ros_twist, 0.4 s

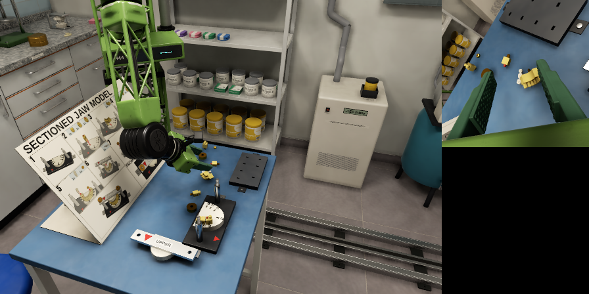R 869 101 938, -32 70 -64, 94 17 -29, 56. Base. Camera 1601 -105 1513, -77 28 -57, 34 94 -1

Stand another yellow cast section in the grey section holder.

twist: {linear: {x: 0.002, y: -0.015, z: -0.053}, angular: {x: -0.09, y: -0.57, z: 0.39}}
gripper: {position: 0.060}
cmd_vel: {linear: {x: 0.000, y: 0.000}, angular: {z: 0.000}}
